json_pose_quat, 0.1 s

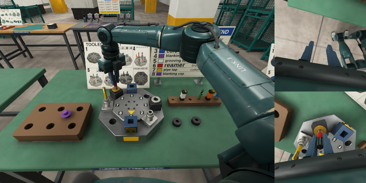R 577 -105 181, 1 0 -100, 40 -92 0, 16. L 353 367 215, 0 1 -100, -35 -94 0, 36. Base. Head -22 40. Camera 108 -32 506, 71 -28 -64, -37 -93 0
{"right": {"position": [0.577, -0.105, 0.181], "rotation": [0.000, -0.979, -0.205, -0.005], "gripper": 0.016}, "left": {"position": [0.353, 0.367, 0.215], "rotation": [0.002, -0.984, 0.177, 0.002], "gripper": 0.036}, "base": [0.000, 0.000, 0.000], "head": [-0.382, 0.701]}

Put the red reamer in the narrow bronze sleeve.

{"right": {"position": [0.577, -0.105, 0.174], "gripper": 0.000}}
